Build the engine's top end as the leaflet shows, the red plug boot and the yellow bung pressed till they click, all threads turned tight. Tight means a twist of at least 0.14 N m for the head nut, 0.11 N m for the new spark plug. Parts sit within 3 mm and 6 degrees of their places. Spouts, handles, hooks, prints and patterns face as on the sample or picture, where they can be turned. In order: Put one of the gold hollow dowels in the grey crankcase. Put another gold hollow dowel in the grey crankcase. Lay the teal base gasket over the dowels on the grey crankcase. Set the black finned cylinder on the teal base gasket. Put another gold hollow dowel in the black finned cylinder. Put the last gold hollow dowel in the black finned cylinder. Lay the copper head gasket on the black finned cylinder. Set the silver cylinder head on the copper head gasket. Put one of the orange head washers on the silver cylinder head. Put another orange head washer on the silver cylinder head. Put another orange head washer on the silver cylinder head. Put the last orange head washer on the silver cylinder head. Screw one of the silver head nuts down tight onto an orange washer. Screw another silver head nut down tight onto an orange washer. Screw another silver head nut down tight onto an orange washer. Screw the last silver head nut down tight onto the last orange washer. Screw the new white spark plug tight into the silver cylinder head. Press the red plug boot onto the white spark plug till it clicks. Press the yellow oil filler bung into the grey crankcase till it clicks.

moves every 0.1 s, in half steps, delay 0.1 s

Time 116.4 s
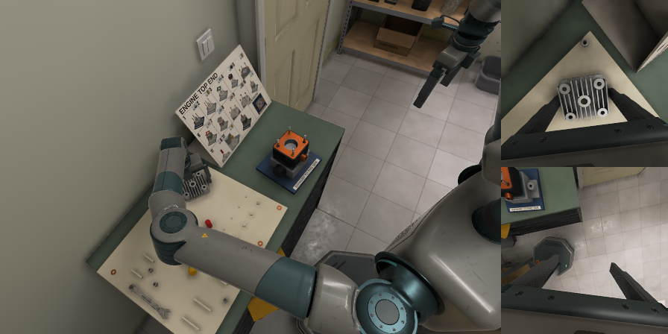C559 R631669411500600500579500562128e599553349 L428746375500600500591500541120e449653296

L503496499500500500460
L503496499500500500460
L503496499500500500460
L503496499500500500490
L503494499500500500490
L503480499500500500490
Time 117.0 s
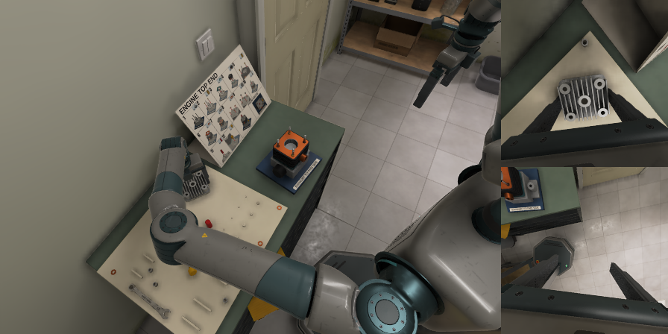C559 R631669411500600500579500562128e599553349 L428746375500600500591500541104e449653296

L508462501
L532434508500496500500
L560416514500492500500e502448501
L586404519499488502500e505440509
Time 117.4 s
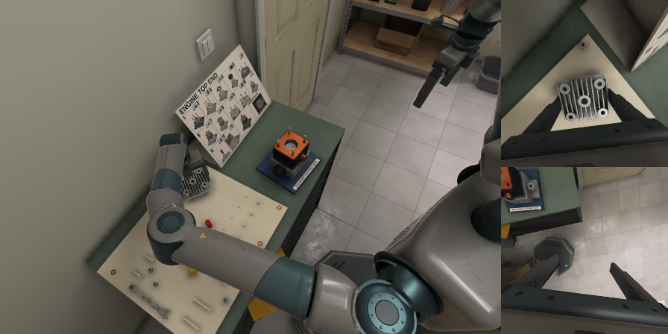C559 R631669411500600500579500562128e599553349 L432738377500600500590500543104e449648295

L601406524500486500500e509440515
L611412526500486500500e512446521
L613418527500486500500e516450527
L615420528500486500500e520452533
